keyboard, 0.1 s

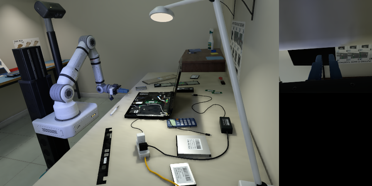R -141 474 1331, 93 7 -36, 36 0 93, 14. Base. Camera 505, -3 35 94, 100 9 0

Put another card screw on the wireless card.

> d1 f5 w1
